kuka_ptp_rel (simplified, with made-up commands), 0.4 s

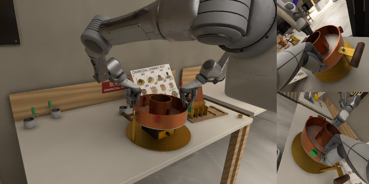R joints 81 62 -132 115 -30 -14 111, 481 -179 161, 0 0 -100, 54 84 0, 0, tips 17 42 134, 18 59 136, 7 49 68, -11 47 60. L joints 79 30 -117 53 -20 60 62, 635 65 160, 0 0 -100, 53 84 0, 0, tips 17 -43 134, 17 -60 136, 7 -49 68, -11 -46 60. Torso joints 856. Base. Camera -148 594 577, 76 -55 -34, -57 -82 3

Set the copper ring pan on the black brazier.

R: PTP_REL {A1 0.00, A2 -0.08, A3 0.00, A4 -0.03, A5 0.04, A6 -0.03, A7 0.01}
R: GRIP(14.2)
R: SET_thumb({thumb_x -2.5, thumb_y -13.7, thumb_z 0.9})
R: SET_index({index_x -1.7, index_y 15.3, index_z -0.1})
R: SET_middle({middle_x 0.0, middle_y -1.2, middle_z 6.5})
R: SET_ring({ring_x 0.0, ring_y -1.0, ring_z 6.8})
L: PTP_REL {A1 -0.02, A2 -0.04, A3 0.00, A4 -0.12, A5 0.03, A6 0.08, A7 -0.04}
L: GRIP(8.4)
L: SET_thumb({thumb_x -1.6, thumb_y 8.7, thumb_z 0.8})
L: SET_index({index_x -0.8, index_y -11.4, index_z -1.7})
L: SET_middle({middle_x 0.0, middle_y 1.1, middle_z 6.5})
L: SET_ring({ring_x 0.0, ring_y 1.0, ring_z 7.0})
